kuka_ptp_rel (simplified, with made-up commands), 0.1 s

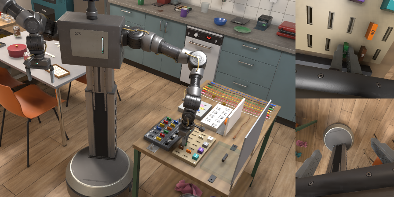R joints 138 26 -125 137 -52 22 -166, 378 -200 355, 0 0 -100, 0 -100 0, 110. L joints 66 74 -104 86 -52 -4 -19, 374 595 16, 0 0 -100, 86 -51 0, 11. Torso joints 896. Base. Camera 1693 430 1169, -83 -4 -55, -9 99 6

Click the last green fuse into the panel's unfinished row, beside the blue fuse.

L: PTP_REL {A1 0.01, A2 0.03, A3 0.00, A4 0.05, A5 0.00, A6 -0.02, A7 0.01}
L: GRIP(0.0)
